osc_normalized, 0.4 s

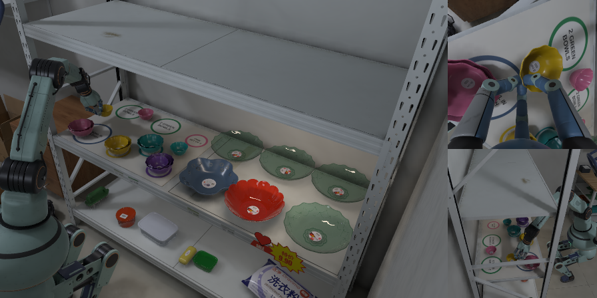R 585 315 85, 37 5 -93, 57 -80 18, 0, tips 0 -8 145, 8 5 146, -6 2 145. Base. Camera -516 -1087 1070, 70 42 -58, 53 -85 4

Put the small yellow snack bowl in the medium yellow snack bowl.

[-0.264, -0.438, 0.082, 0.006, -0.013, 0.022, 0.96, 0.000, 0.000, 0.000, -0.001, -0.007, -0.004, 0.006, 0.001, 0.004, 0.000, 0.000, 0.000]
